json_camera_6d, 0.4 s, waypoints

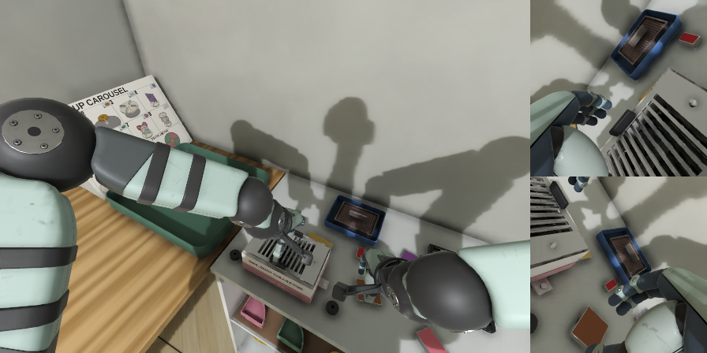R 197 209 482, -1 77 64, 26 -62 74, 42, tips 12 12 105, 20 66 106, 5 66 105, -8 34 55. L 56 150 575, -1 76 65, -52 55 -65, 81, tips 12 25 95, 18 -100 97, 3 -100 100, -10 -100 96. Base. Camera 591, 0 -76 -65
{"right": {"position": [0.197, 0.209, 0.482], "rotation": [-0.966, -0.172, 0.195, 0.260, -0.619, 0.741], "gripper": 0.042, "thumb": [0.012, 0.012, 0.105], "index": [0.020, 0.066, 0.106], "middle": [0.005, 0.066, 0.105], "ring": [-0.008, 0.034, 0.055]}, "left": {"position": [0.056, 0.150, 0.575], "rotation": [0.857, 0.340, -0.387, -0.515, 0.554, -0.654], "gripper": 0.081, "thumb": [0.012, 0.025, 0.095], "index": [0.018, -0.100, 0.097], "middle": [0.003, -0.100, 0.100], "ring": [-0.010, -0.100, 0.096]}, "base": [0.000, 0.000, 0.000]}

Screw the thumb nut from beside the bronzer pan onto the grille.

{"right": {"position": [0.195, 0.208, 0.482], "rotation": [-0.966, -0.172, 0.195, 0.260, -0.619, 0.741], "gripper": 0.042, "thumb": [0.012, 0.012, 0.105], "index": [0.020, 0.067, 0.106], "middle": [0.005, 0.066, 0.105], "ring": [-0.008, 0.034, 0.055]}, "left": {"position": [-0.079, 0.132, 0.590], "rotation": [0.763, 0.420, -0.491, -0.646, 0.490, -0.585], "gripper": 0.081, "thumb": [0.013, 0.025, 0.095], "index": [0.018, -0.104, 0.095], "middle": [0.003, -0.104, 0.097], "ring": [-0.010, -0.104, 0.094]}, "base": [0.000, 0.000, 0.001]}
